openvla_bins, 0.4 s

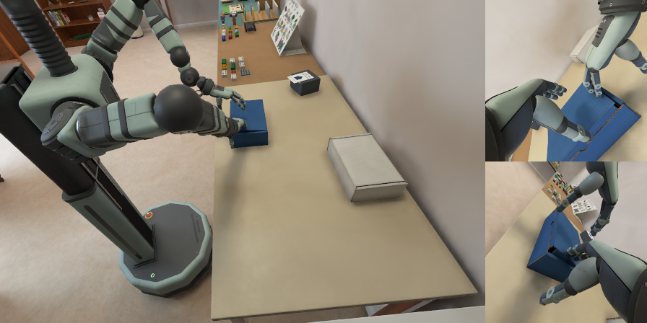R -25 -101 922, 15 52 84, 29 -84 46, 81, tips 13 -11 103, 18 86 105, 4 90 105, -10 90 102. L -44 -208 942, 35 65 67, -94 20 29, 81, tips 12 9 103, 17 -87 105, 4 -90 106, -10 -90 102. Base. Camera 1462, -9 -69 -72

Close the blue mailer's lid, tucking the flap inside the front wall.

128 137 137 128 128 128 255 128 128 128 128 130 127 128 128 128 128 128 128 127 126 127 128 128 128 255 128 128 128 128 127 128 128 128 128 128 128 128 128 128 128
